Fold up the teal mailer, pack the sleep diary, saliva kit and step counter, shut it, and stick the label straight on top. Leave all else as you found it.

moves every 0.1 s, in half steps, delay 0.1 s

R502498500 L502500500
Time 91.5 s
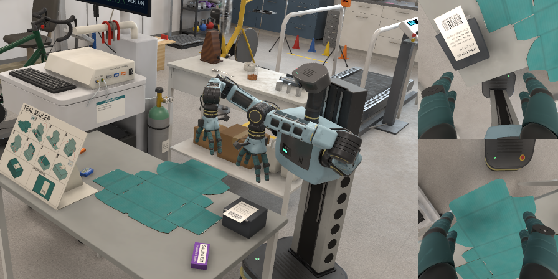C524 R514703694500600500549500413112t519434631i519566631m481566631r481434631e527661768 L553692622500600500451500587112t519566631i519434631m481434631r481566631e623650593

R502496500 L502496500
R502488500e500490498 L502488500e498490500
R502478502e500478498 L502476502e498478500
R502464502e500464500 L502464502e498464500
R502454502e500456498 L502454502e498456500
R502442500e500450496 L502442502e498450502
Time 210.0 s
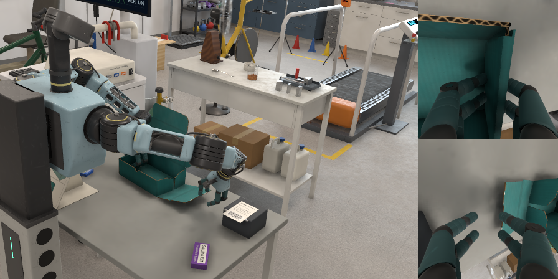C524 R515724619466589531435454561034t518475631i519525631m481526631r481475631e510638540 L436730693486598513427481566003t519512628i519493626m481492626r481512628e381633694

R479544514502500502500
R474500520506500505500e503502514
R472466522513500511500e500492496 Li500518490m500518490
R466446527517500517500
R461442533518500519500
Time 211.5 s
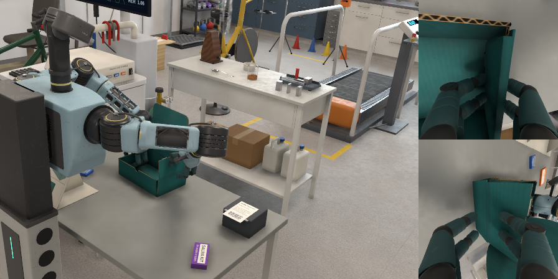C524 R481709651455579541442439554035t518475631i519526631m481526631r481475631e512634557 L436730693486598513427481566003t519512628i519493626m481492626r481512628e381633694

R462532531
R474532520i500501500m500501500
R487526509500500498500
R496522500496500494500m500501500 Lt500485492i500517491m500517491r500473483
R496522500489500487500
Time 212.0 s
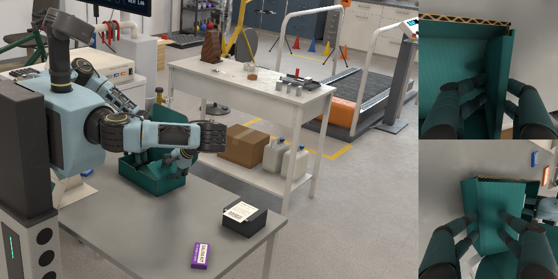C524 R478715654457581540441441555036t518475631i519527631m481528631r481475631e511636564 L436730693486598513427481566004t519512628i519493626m481492626r481511628e381633694

R494522502480500478500i500499500
R492520505473500470500i500498500m500498500
R493516507469500466500i500497500
R493512507467500465500m500497500
R493510507467500465500i500497500e471476583
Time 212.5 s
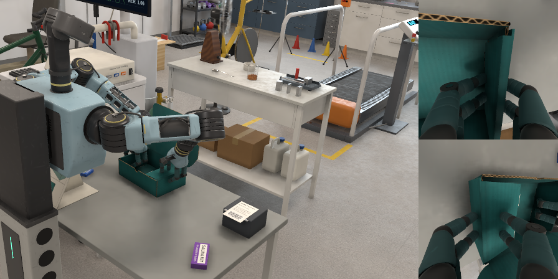C524 R477719655476595522431468564034t518475631i519526631m481526631r481475631e508629577 L436730693486598513427481566004t519512628i519492626m481492626r481511628e381633694

R492508505469500466500e466478579
R492508505471500468500m500498500e464486575
R494510502473500470500i500499500e465496567
R494514502476500474500e469514559
R496524500482500481500
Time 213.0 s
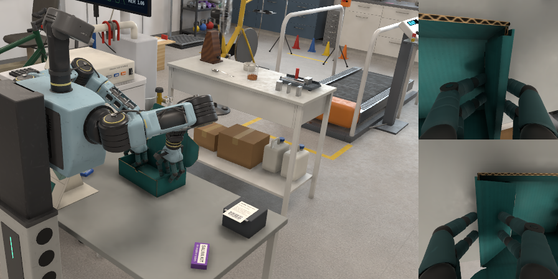C524 R476721655496600504427495568033t518475631i519524631m481524631r481475631e501626592 L436730693486598513427481566004t519512628i519492626m481492626r481511628e381633694

R498532500i500501500m500500499
R498538498m500501500
R498536496
R498526496m500501500
hold
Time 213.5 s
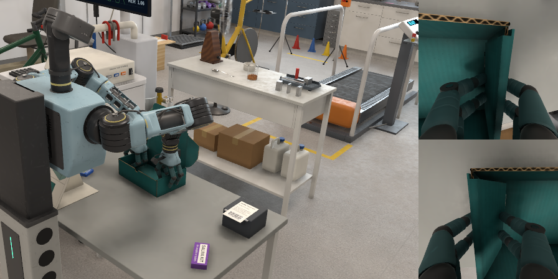C524 R476728655500600500427500568034t518475631i519525631m481526631r481475631e499631596 L436730693486598513427481566004t519512628i519492626m481492626r481511628e381633694

R500506498
R500502498
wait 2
R502502496t500505500m500501500r500506500
R503502494i500501500
R503504494t500505500
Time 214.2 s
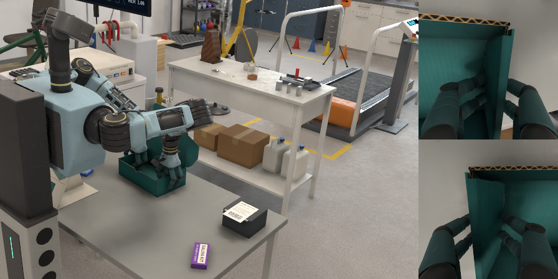C524 R476728655500600500427500568033t518476631i519526631m481526631r481476631e500631595 L436730693486598513427481566004t519512628i519492626m481492626r481511628e381633694

R503504494t500504499i500490498m500491499r500507498 Li500517491m500517492r500473482
R503504494t500512495i500474491m500475492r500520492
R505504494t500520490i500462482m500463483r500532483
R505502494t500520490i500466482m500467483r500532482
R505502492i500471484m500472485
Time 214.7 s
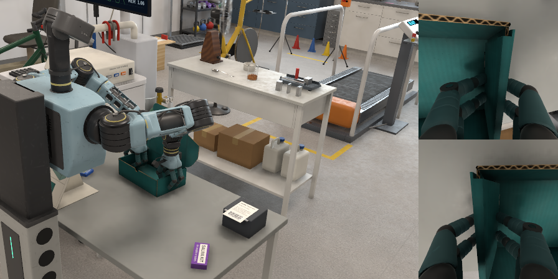C524 R478729654500600499427500568009t518487627i519512627m481512627r481487628e500631595 L436730693486598513427481566004t519512628i519492626m481492626r481511628e381633694

R503500494t500514494i500479489m500479489r500526485
R501500494t500516494i500479490m500480490r500528485
R502500496
Ri500478489m500479489
R500502498i500477487m500478488r500526484
